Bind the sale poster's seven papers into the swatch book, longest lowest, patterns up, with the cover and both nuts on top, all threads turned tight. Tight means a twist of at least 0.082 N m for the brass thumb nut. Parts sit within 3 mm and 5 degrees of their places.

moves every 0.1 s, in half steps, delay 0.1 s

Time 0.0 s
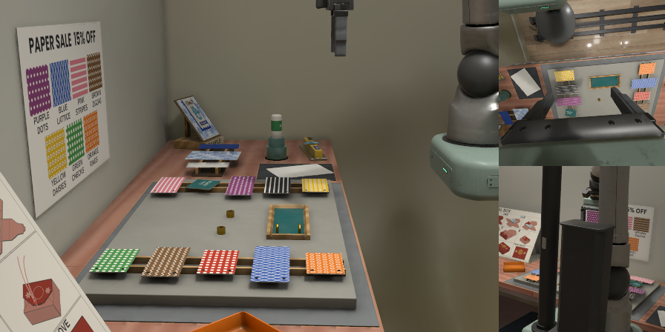C514 R544518563500600500493500400110e622441606

hold
B500503500
B500511500
B500521500
B500532500
B500541500
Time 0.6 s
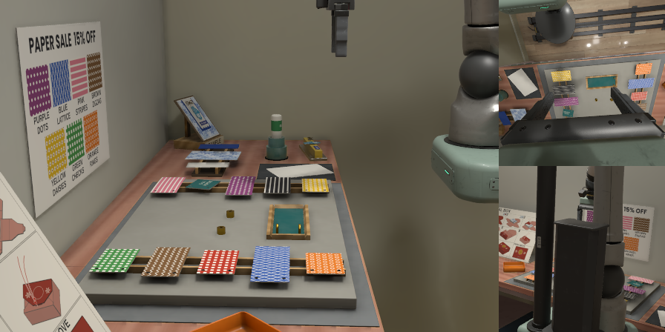C514 R544518557500600500493500400110e622441601

B500549501
B500555501
B500561500
B500564500
B500566501
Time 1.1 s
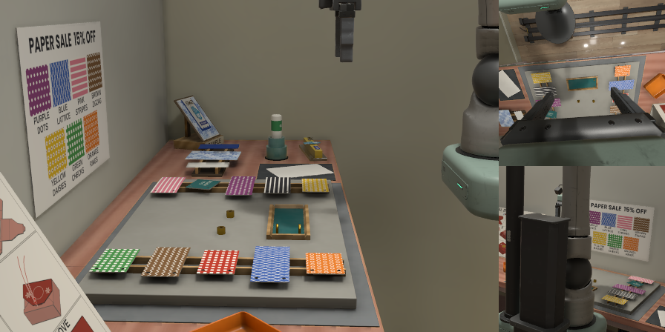C514 R542518527500600500493500400110e620441574

B500566501
B500565500
B500562500
B501557501
B501550501
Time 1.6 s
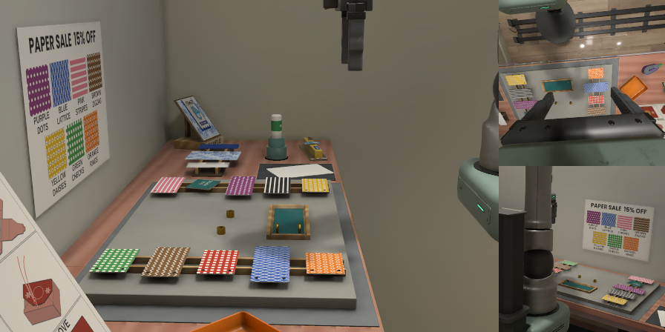C514 R539518491500600500493500400110e617441538

B500542500
B500533500
B500524500
B500514500
hold
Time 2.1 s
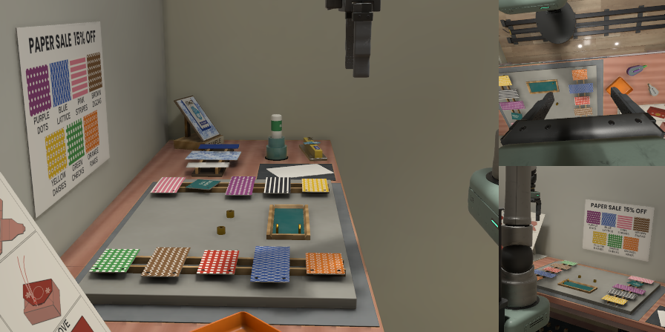C514 R538518472500600500493500400110e615441516

hold
hold
hold
hold
hold
R493512523500510500460
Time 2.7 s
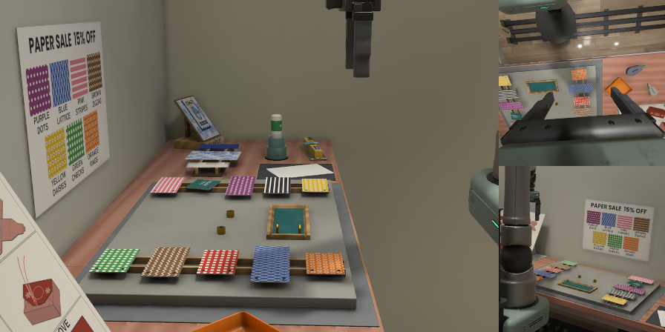C514 R538518472500600500493500400110e615441515

R482528549500520500460
R475540572500526500477
R471546582500530500500
R469548588500534500500
R467550589500534500500
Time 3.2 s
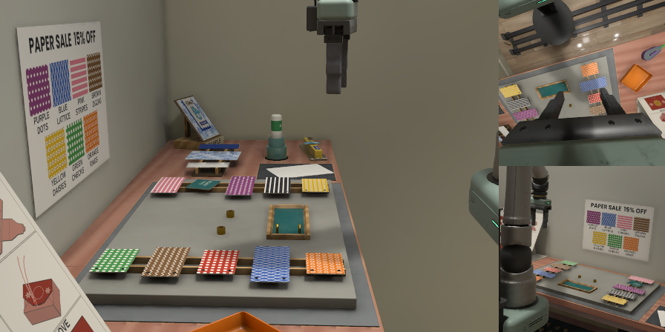C514 R532528488500600500471500404069e614441517

R469550591500534500500
R469548591501534501500
R470550589501534501500
R469550588500534500500
R467550589500532500500
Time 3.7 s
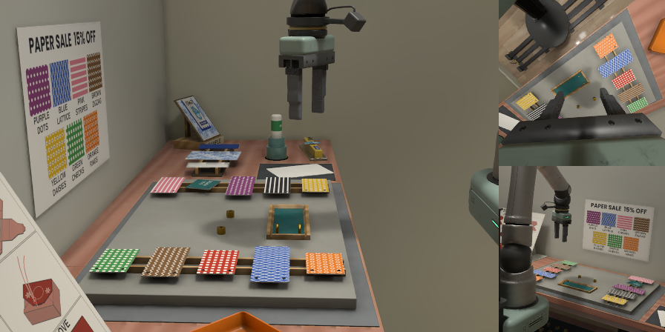C514 R524542513500600500442500419069e606442517

R467550589500532500500
R469548591501534501500
R469548588501534501500
R469550588500534500500
R469550591500534500500
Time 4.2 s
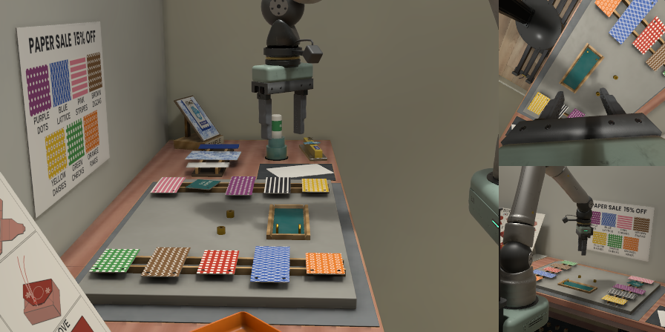C514 R515555538500600500419500441069e591448518

R469550591501534501500
R469550588501532501500
R469550588500532500500e436544523
R470548589500534500500
R469550591501534501500
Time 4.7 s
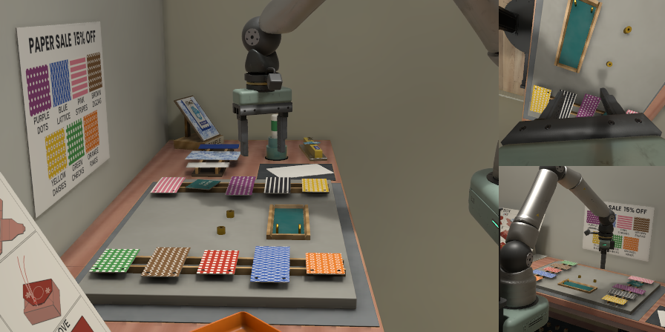C514 R506569563501600500405501470069e572459524

R469550591501534501500
R467550589500534500500
R469548585499532501500
R476538570500526503500
R484526550501518501500
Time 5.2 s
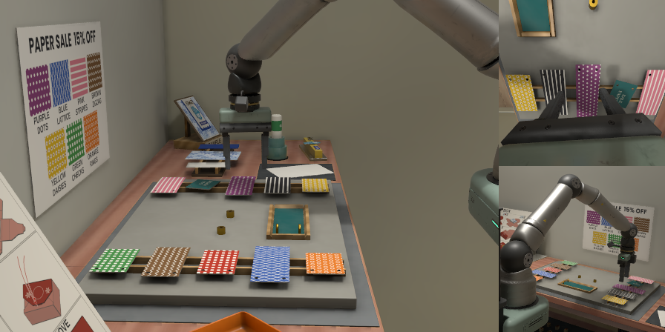C514 R498583587501600499400501501069e557475536

R491516524501510501500
R497508506
hold
R499500499
hold
hold
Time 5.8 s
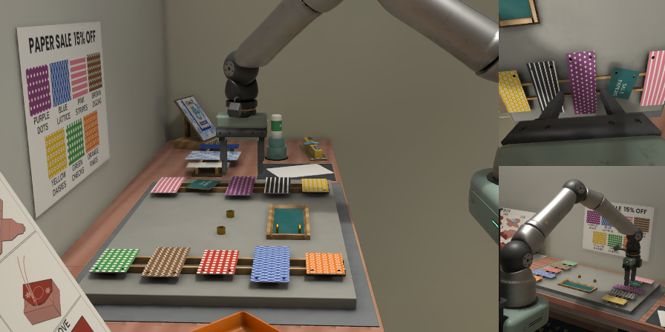C514 R496586591500600500400500508069e554480540

hold
R497518500500500500493
R494536500
R496536502
R499526501
R500516500
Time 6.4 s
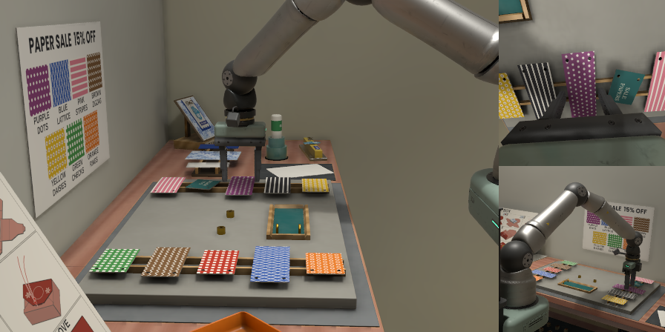C514 R495591592500600500400500508062e552483541

R500510500
hold
hold
hold
R500500500500500500497
hold
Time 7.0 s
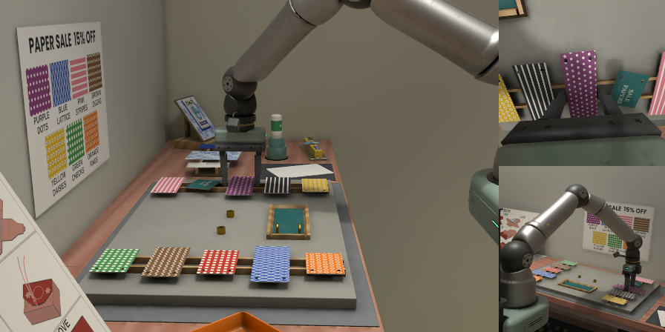C514 R495594592500600500400500508062e551484541

R500500500500500500497
hold
R500492500
R500478500
R502470486
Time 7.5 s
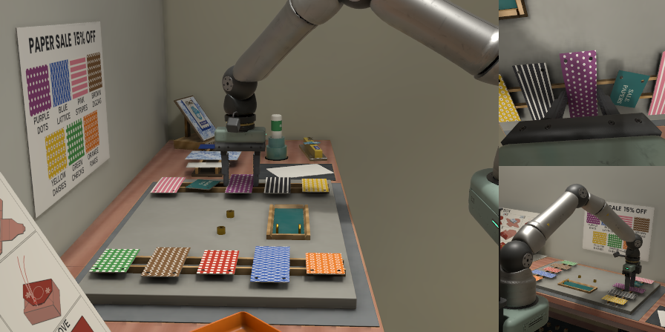C514 R495593592500600500400500508056e551484541

R505470459
R510478430
R514488410
R517494399
R516496393
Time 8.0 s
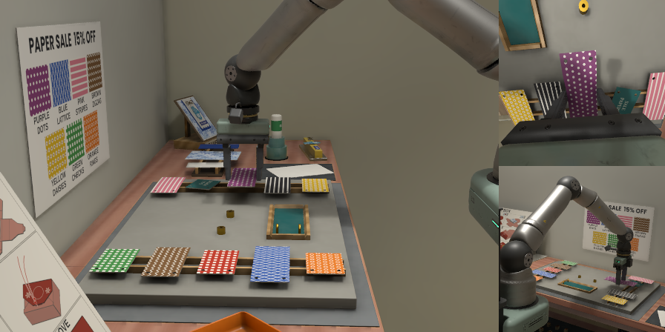C514 R497587578499600500400499508056e555476532

R516500393
R516500393
R516502396e521486438
R516506396
R514514407
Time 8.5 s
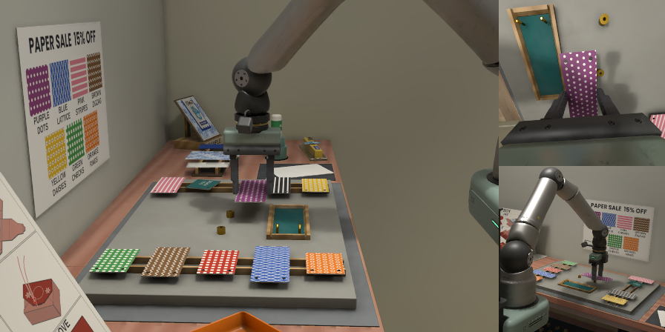C514 R502587549499600500400499508056e562469515

R511518429
R506518454
R502512480499498499500
R500506497
R499502501500500500500
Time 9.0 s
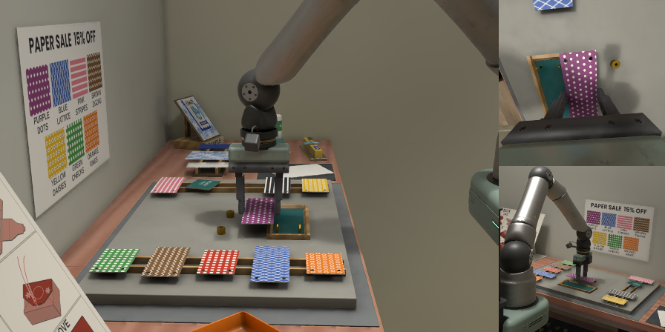C514 R504590532500600500400500507056e564469507

R500502500
hold
hold
hold
R527500503
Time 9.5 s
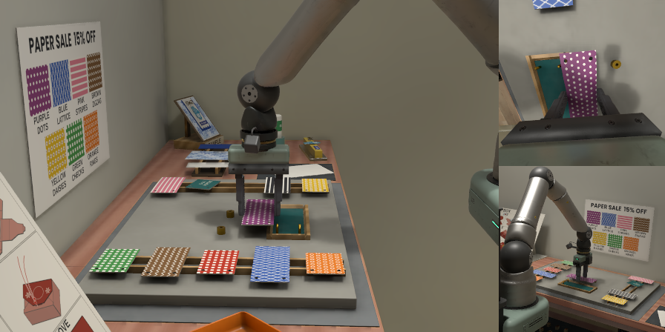C514 R504591532500600500400500507056e564469507

R554500506
R565500505
R558502504
R536504503
R511506502
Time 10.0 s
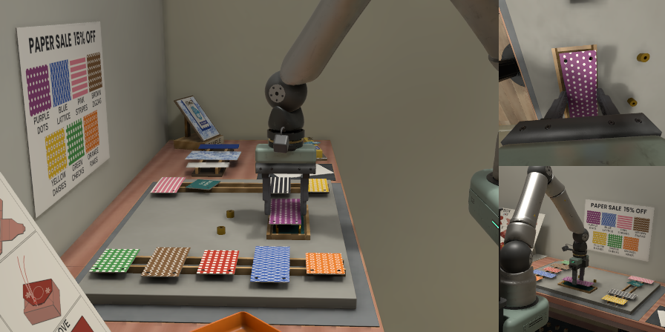C514 R518591533500600500400500507056e569463508

R501510501501500499500
R500510500
R500506500503500500500
R500504500
hold
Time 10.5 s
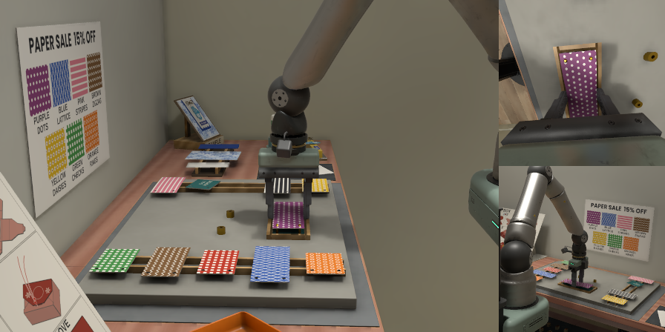C514 R518593534500600501400500507056e569464508

hold
hold
R500500500500500500506
hold
hold
hold
